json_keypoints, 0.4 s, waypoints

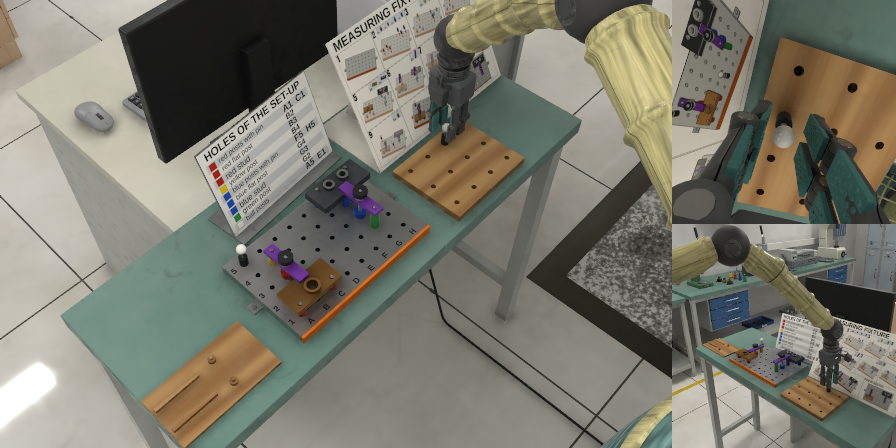R 831 -607 71, 0 -1 -100, -100 -1 0, 34. Camera 166 344 1212, 45 -42 -79, -71 -71 -3
{"arm": {"points": [831.0, -605.8, 190.8, 857.6, -606.4, 70.8, 804.0, -607.1, 70.9]}}

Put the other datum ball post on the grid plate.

{"arm": {"points": [830.5, -606.0, 157.8, 857.6, -605.5, 37.9, 804.0, -606.7, 37.7]}}
